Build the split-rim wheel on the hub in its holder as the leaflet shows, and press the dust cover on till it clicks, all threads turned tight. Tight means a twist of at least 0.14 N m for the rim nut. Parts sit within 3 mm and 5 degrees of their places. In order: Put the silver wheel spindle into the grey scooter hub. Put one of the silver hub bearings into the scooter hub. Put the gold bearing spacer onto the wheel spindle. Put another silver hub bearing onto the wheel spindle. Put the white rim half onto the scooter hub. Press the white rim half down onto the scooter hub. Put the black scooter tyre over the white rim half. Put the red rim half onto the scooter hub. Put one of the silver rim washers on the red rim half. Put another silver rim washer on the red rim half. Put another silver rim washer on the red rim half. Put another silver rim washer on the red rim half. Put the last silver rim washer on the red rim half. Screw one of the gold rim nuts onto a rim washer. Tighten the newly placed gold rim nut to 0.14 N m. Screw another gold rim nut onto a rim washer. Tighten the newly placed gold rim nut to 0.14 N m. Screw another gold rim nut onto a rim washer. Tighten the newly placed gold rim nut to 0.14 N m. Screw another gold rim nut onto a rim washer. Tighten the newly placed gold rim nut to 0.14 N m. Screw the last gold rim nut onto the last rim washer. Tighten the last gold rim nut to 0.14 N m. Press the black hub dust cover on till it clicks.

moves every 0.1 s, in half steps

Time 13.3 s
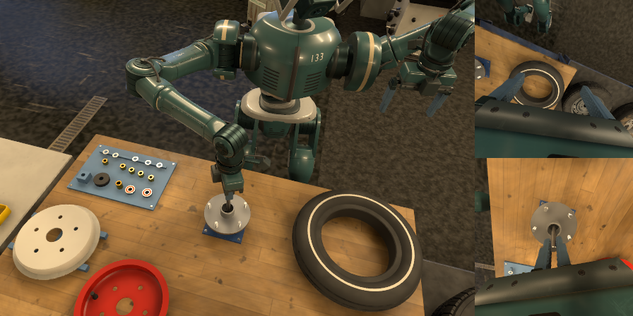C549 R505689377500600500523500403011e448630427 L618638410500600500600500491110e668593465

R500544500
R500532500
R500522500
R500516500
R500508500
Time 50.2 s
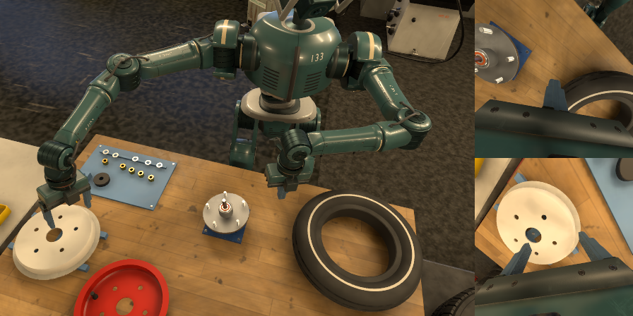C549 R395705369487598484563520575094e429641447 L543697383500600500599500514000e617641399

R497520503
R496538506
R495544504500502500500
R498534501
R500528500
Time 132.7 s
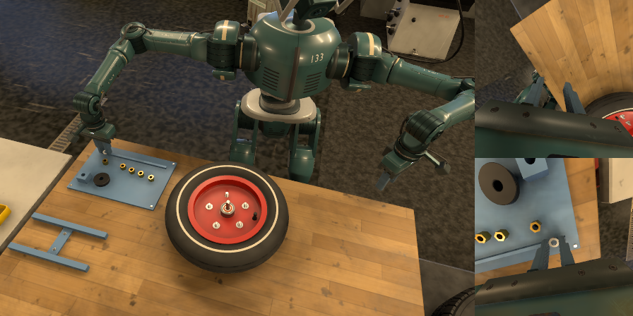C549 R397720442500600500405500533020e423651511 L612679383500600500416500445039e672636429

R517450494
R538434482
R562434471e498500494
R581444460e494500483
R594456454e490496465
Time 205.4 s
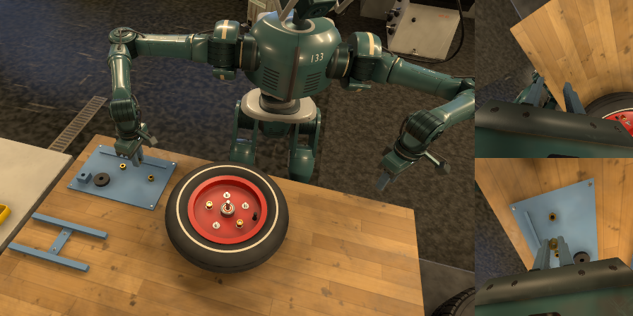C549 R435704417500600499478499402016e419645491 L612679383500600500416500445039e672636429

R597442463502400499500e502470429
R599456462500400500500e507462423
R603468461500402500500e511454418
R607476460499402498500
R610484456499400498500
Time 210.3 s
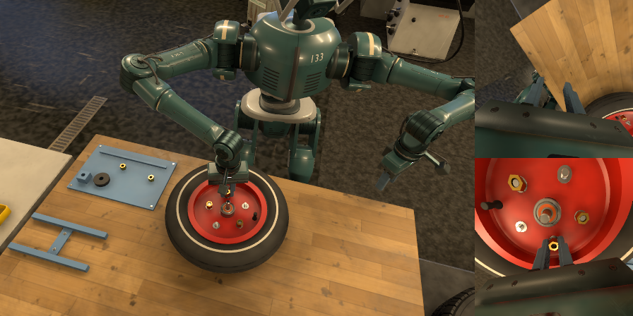C549 R504707390500600500401500490016e444630430 L612679383500600500416500445039e672636429

R500500500500612500500e504492499
R500500500503614501500
R502500499503614501500
R502500499500612500500
R502500499500614500500e506490498
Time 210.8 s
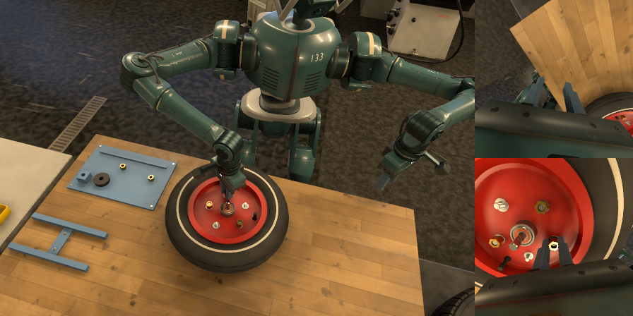C549 R504708391500600500450500587016e445629430 L612679383500600500416500445039e672636429

R502500499500604500500
R502500499500566500500
R502500499500524500500
R502500499500504500500
hold
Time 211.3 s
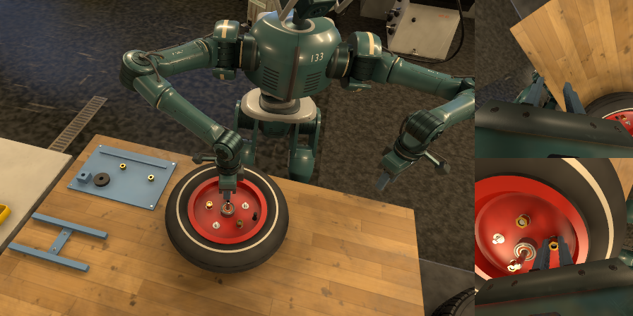C549 R504708391500600500499500600016e445627430 L612679383500600500416500445039e672636429

R502500499500492500510
R502500499500450500508
R502500499500406500500
R500500500500386500500e498504501
R498500501500384500500
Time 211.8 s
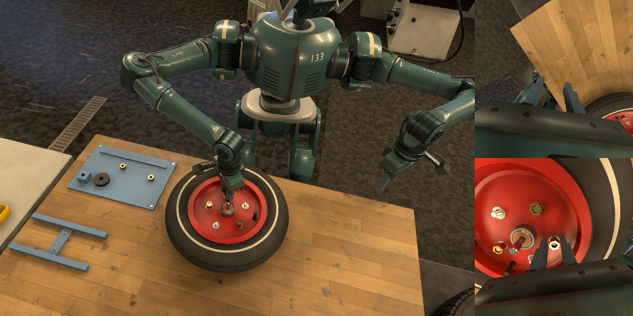C549 R504708390500600500445500584024e445628430 L612679383500600500416500445039e672636429

R500498500499382498500
R500498500499382498500
R500500500500382500500e496502501
R500500500500384500500
R500500500499382498500
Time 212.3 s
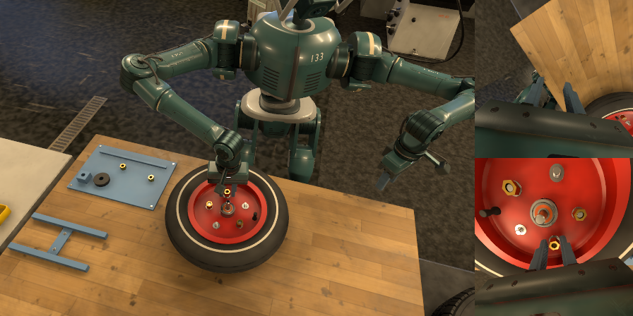C549 R504707391500600500400500500024e444630430 L612679383500600500416500445039e672636429

R500500500499384498500e498504501
R500500500500384500500
R500498500498384501500
R500500500499384498500
R500500500499384498500e500504500
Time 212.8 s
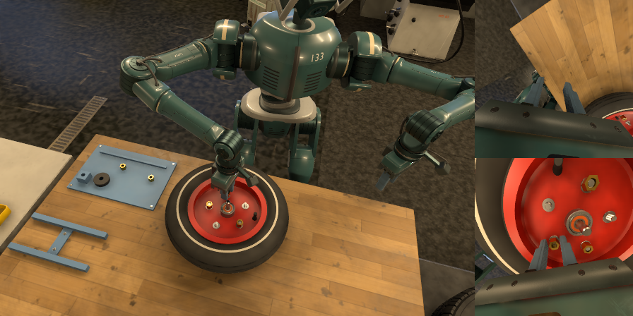C549 R504707391500600500453500412024e443632430 L612679383500600500416500445039e672636429

R500500500500382500500
R500498500500382500500
R500500500500382500500e500502500
R499500498499384498500
R500498500499384498500
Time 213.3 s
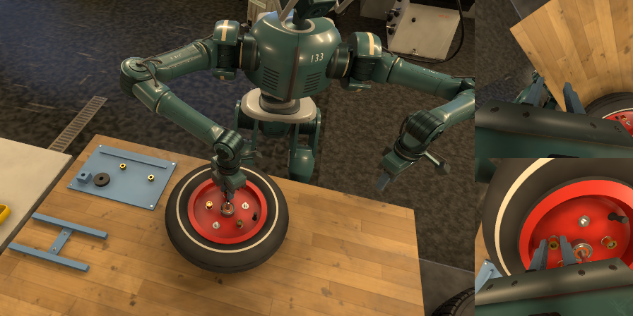C549 R504707390500600500566500425024e443633430 L612679383500600500416500445039e672636429

R500500500500384500500e498500501
R500500500500382500500
R500500500500382500500
R500500500500384500500
R500500500500400500489e500498500
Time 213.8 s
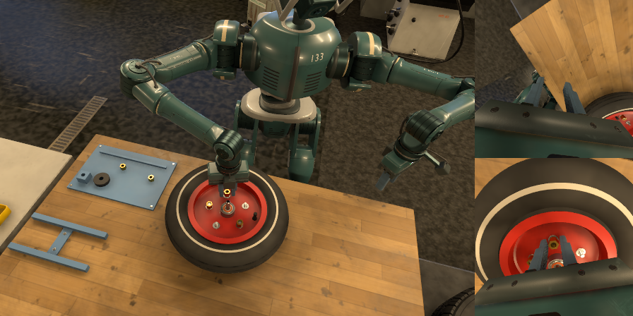C549 R504707391500600500597500523024e443634430 L612679383500600500416500445039e672636429

R500498500500480500500
R500498500500566500500
R500500500500610500500
R500500500500616500500e502494499
R500500500500618500496
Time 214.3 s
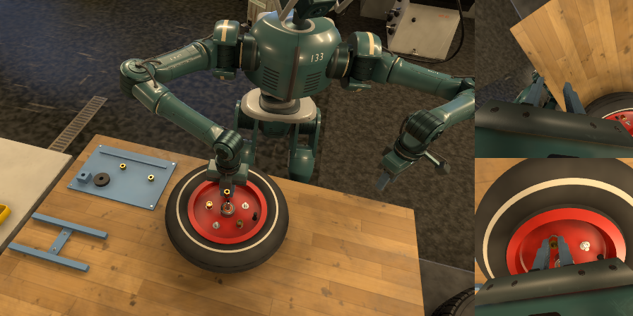C549 R504707390500600500599500486016e443633431 L612679383500600500416500445039e672636429

R500500500500616500500
R502500499500616500500
R502500499501616502500e502490499
R502500499503618501500
R502500499500618500500
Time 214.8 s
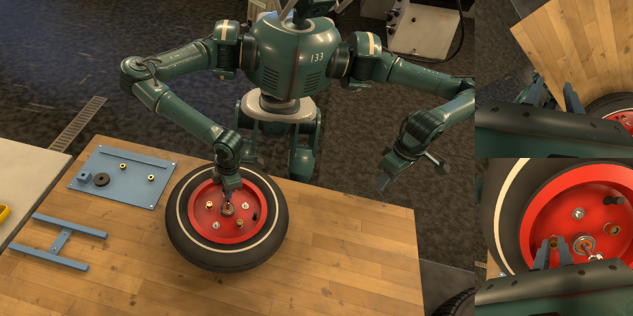C549 R504707391500600500524500403016e443632430 L612679383500600500416500445039e672636429

R502500499500618500500
R502500499500618500500e504490499
R502500499500616500500
R502500499500616500500
R502500499500616500500
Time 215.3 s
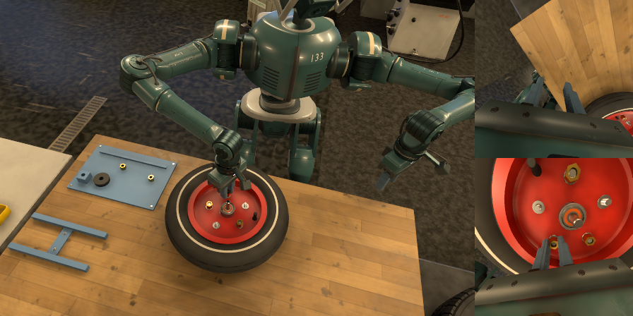C549 R504707391500600500425500434016e444631431 L612679383500600500416500445039e672636429

R501500497501618502500e504490499
R501500497501618502500
R501500497500616500500
R501500497500616500500
R501500497500618500500e504490499
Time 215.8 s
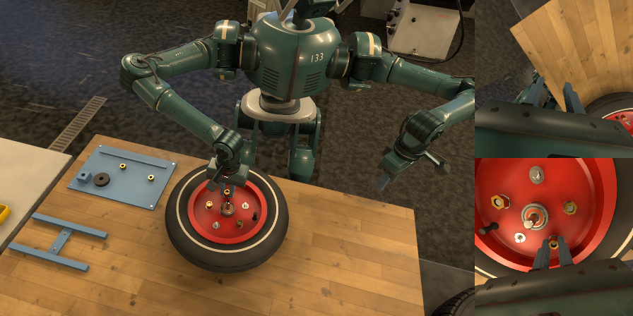C549 R504707391500600500404500526016e444630430 L612679383500600500416500445039e672636429

R499500498500616500500
R499500498501618502500
R499500498501616502500
R499500498500610500500e503488501
R499500498500570500500
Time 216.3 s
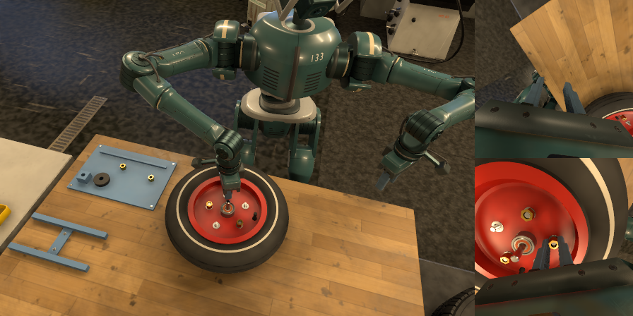C549 R504707391500600500478500597016e445627430 L612679383500600500416500445039e672636429

R500500500501526502500
hold
hold
R500500500500450500510
R500498500500402500508
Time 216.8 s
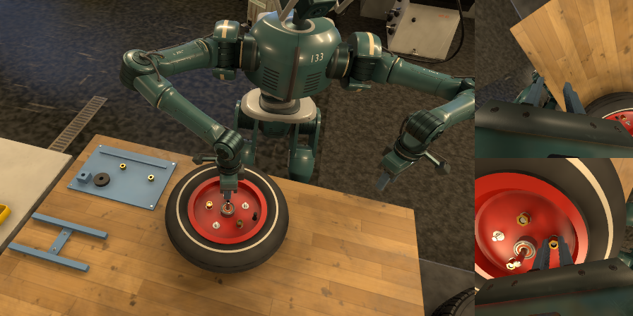C549 R504707391500600500485500599021e445627430 L612679383500600500416500445039e672636429

R500500500500384500500
R500500500500382500500e496504501
R500500500500384500500
R500500500499384498500
R500500500499384498500e498506501
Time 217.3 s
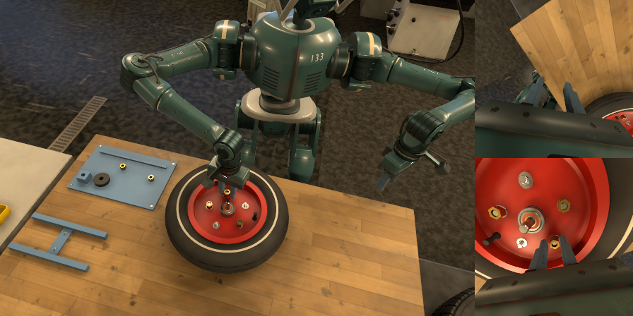C549 R504707391500600500406500533024e444629430 L612679383500600500416500445039e672636429

R498500501500382500500
R500500500500382500500
R500500500499384498500e500504500
R500500500499382498500
R500500500500382500500
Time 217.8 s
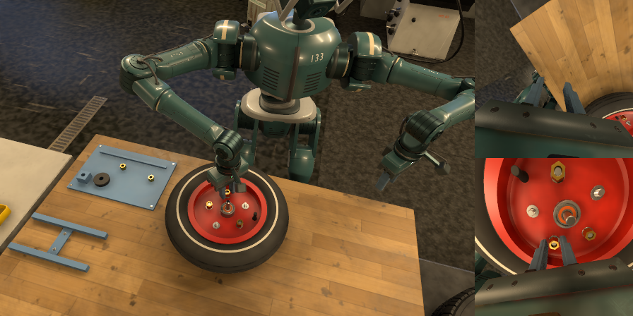C549 R504707391500600500420500440024e444631430 L612680383500600500416500445039e672636429

R500500500500382500500
R500500500499382498500e500502500
R500500500499384498500
R500500500500384500500
R500500500500384500500
